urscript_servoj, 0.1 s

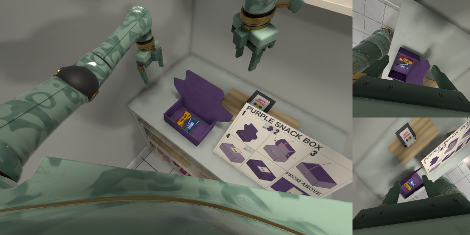R joints 113 22 -116 91 -111 98 -87, 491 -146 446, 13 -21 -97, -86 -51 0, 56. L joints 59 12 -40 50 87 -119 -47, 569 179 279, -4 -12 -99, 94 -34 0, 110. Torso joints 573. Base. Head 8 60. Camera 82 11 754, 50 7 -86, 14 -99 0
servoj([1.9784, 0.3843, -2.0212, 1.5902, -1.9349, 1.7034, -1.5134]) # right
rq_move(125) # right
servoj([1.0362, 0.2064, -0.7000, 0.8774, 1.5205, -2.0850, -0.8257]) # left
rq_move(0) # left
set_torso([0.573])
set_base([0.000, 0.000, 0.0000])
set_head([0.1415, 1.0443])

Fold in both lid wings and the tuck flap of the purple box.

servoj([1.9794, 0.3857, -2.0214, 1.5931, -1.9354, 1.7036, -1.5122]) # right
servoj([1.0340, 0.2081, -0.7002, 0.8841, 1.5217, -2.0872, -0.8211]) # left
set_base([0.018, 0.021, -0.1037])
set_head([0.1388, 1.0430])
